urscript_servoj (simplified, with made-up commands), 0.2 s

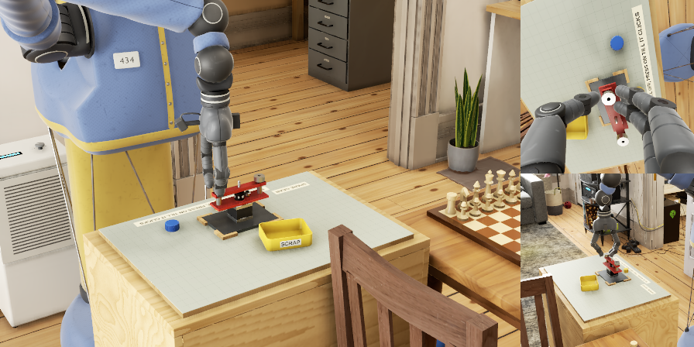R joints 124 23 -118 110 -67 24 10, 707 -56 121, 0 -1 -100, -96 28 0, 25, tips 0 -24 176, 15 23 178, -15 23 178. Torso joints 524. Camera 2249 -754 894, -81 42 -41, 47 88 -1
servoj([2.1674, 0.4007, -2.0665, 1.9175, -1.1682, 0.4267, 0.1798])
rq_move(214)
set_thumb([0.000, -0.024, 0.176])
set_index([0.015, 0.023, 0.178])
set_middle([-0.015, 0.023, 0.178])
set_torso([0.524])

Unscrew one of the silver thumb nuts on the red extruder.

servoj([2.1489, 0.4083, -2.0372, 1.9168, -1.2016, 0.4160, 0.5753])
set_index([0.015, 0.022, 0.178])
set_middle([-0.015, 0.022, 0.177])
